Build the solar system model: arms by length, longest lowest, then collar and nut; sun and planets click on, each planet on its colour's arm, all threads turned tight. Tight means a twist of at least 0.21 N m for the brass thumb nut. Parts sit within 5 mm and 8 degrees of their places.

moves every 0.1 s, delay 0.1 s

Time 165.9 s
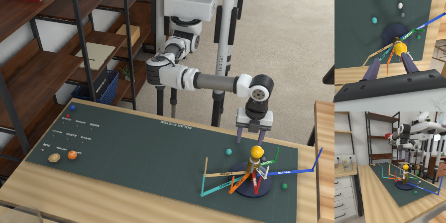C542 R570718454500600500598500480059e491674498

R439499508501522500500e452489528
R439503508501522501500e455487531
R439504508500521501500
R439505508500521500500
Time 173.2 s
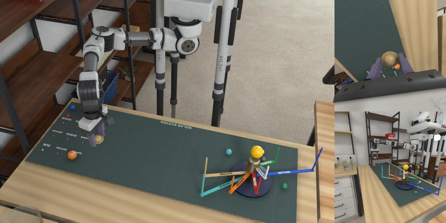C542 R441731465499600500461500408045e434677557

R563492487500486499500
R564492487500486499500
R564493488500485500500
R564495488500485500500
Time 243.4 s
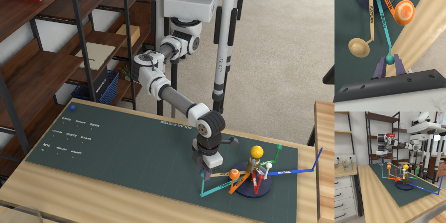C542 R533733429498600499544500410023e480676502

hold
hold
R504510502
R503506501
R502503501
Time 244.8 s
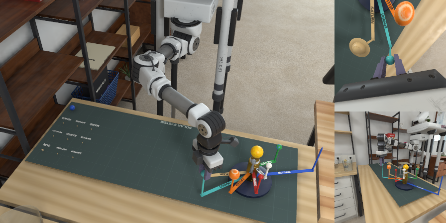C542 R533733429499600500545501411024e480676502

hold
hold
R500499500
R500497500
R499491501
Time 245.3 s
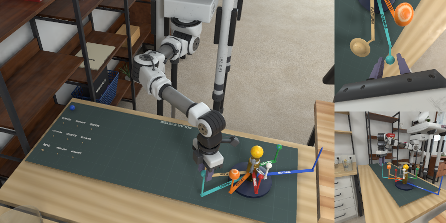C542 R534732429499600500545500411036e481676502

R498483502
R491478507500501500503
R480477517500503500500
R467481529500505500500
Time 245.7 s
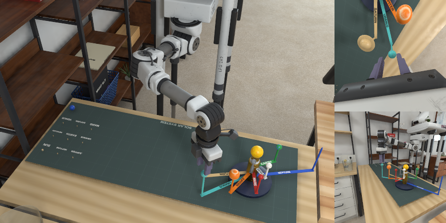C542 R530724432499600500543500410036e477671506

R457488538500507500500
R451495543501508500500
R449501545501508500500
R449505545501508499500
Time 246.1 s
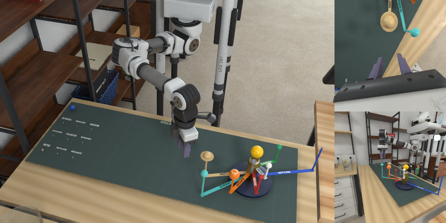C542 R513720446499600500535500406039e462668517

R449508545501508499500
R449509545501508500500
R449511545500508500500
R449512545500508500500
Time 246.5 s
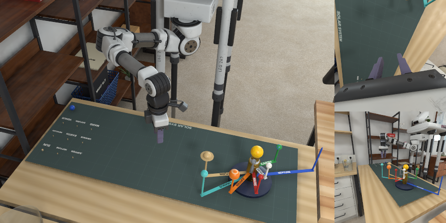C542 R491723465499600500524500403039e444668539

R450513544501508500500
R450513544501508500500
R450514544501508500500
R450515544500508500500
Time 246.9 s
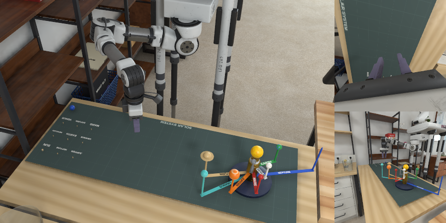C542 R470729483500600500512500401039e434671563

R451516543500508500500
R451516543501508500500
R451516544501508500500
R450517544501508501500
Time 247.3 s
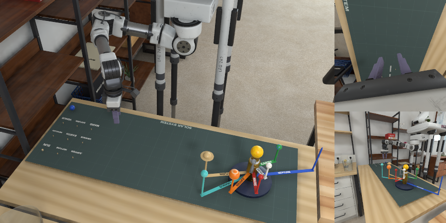C542 R449735501500600500501500400039e431676588

R451517543500508501500
R451518543500508500500
R451519543500507500500
R451519543501507501500
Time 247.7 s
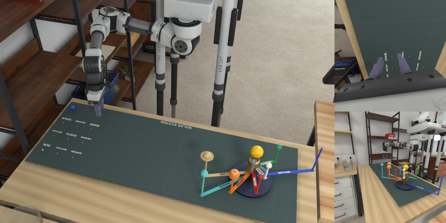C542 R426743521500600500488500401039e435682612

R451520543501508500500
R451520543500508500500
R452521542500508501500
R455521539500507501500
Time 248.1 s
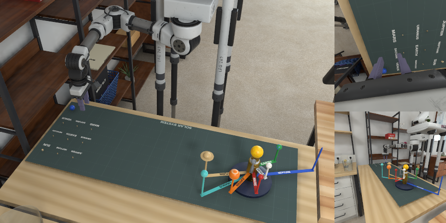C542 R405752539500600500477500403039e439686623

R460520535500506500500
R468518528500505500500
R477514520500504501500
R486510512
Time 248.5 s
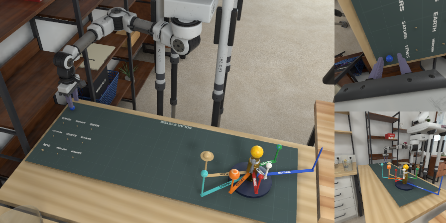C542 R392759550500600500470500404039e441690626

R493507507
R497504503
hold
hold
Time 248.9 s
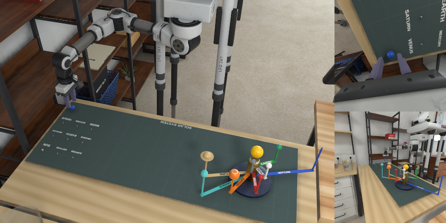C542 R389762552499600500470500405039e441692627

R500500499
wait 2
R500504500500501500500
R499509500
R499512500
R500513500501500500500
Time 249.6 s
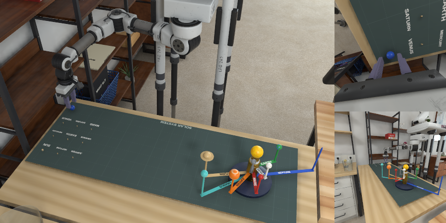C542 R389764552499600500469500405039e441693626

R500513500
R500511500
R500507500
R500505500
